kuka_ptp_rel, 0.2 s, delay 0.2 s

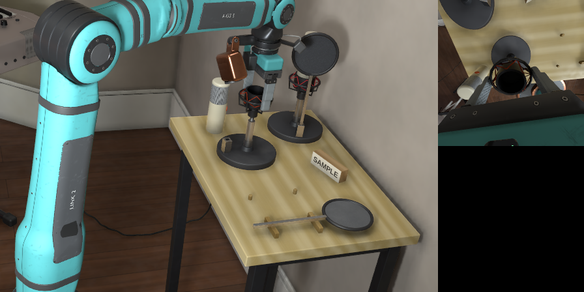R joints -36 1 99 0 81 -157, 546 359 164, -1 0 -100, 23 -97 0, 84. Camera 50 -1130 944, 23 83 -51, 97 -20 12

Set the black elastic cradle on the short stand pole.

PTP_REL {A1 -0.11, A2 0.05, A3 0.04, A4 -0.39, A5 -0.11, A6 18.93}
GRIP(74.4)
